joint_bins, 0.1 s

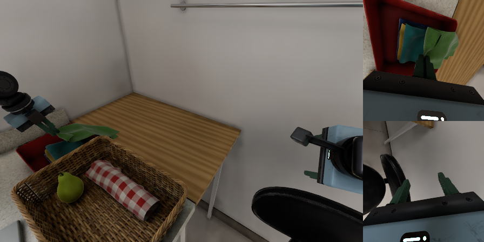R joints 138 56 -111 135 57 -79 2, 489 -252 1097, 69 -12 -71, 70 -11 70, 70. L joints 101 72 -73 76 91 -83 69, 537 548 1028, 26 -12 -96, 87 -40 29, 4. Torso joints 458. Base. Head 10 35. Camera 168 15 1392, 81 14 -57, 17 -99 0

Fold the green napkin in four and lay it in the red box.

128 128 128 128 128 128 128 161 126 131 128 131 129 129 127 4 128 128 128 128 128 128
